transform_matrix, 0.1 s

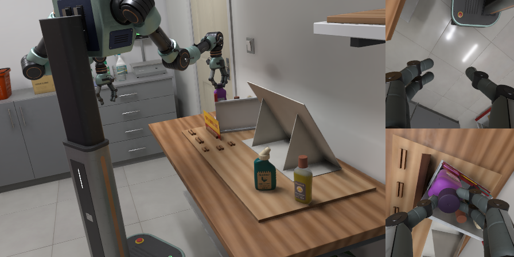R 611 -162 241, 2 -2 -100, 98 -19 3, 25, tips 0 -24 145, 12 18 147, -12 18 147. L 233 300 216, 0 0 -100, -100 0 0, 49, tips 0 34 146, 12 -33 147, -12 -33 147. Base. Camera -831 -1282 667, 69 64 -34, 65 -75 -10
right matrix: 0.186 0.982 0.023 0.611 0.982 -0.185 -0.024 -0.162 -0.019 0.027 -0.999 0.241; gripper: 0.025; thumb: 0.000 -0.024 0.145; index: 0.012 0.018 0.147; middle: -0.012 0.018 0.147
left matrix: 0.000 -1.000 0.002 0.233 -1.000 0.000 0.001 0.300 -0.001 -0.002 -1.000 0.216; gripper: 0.049; thumb: 0.000 0.034 0.146; index: 0.012 -0.033 0.147; middle: -0.012 -0.033 0.147
base: 0.000 0.000 0.000

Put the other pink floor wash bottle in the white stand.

right matrix: 0.186 0.982 0.023 0.607 0.982 -0.186 -0.020 -0.166 -0.015 0.026 -1.000 0.235; gripper: 0.011; thumb: 0.000 -0.007 0.138; index: 0.012 0.005 0.142; middle: -0.012 0.005 0.142
left gripper: 0.050
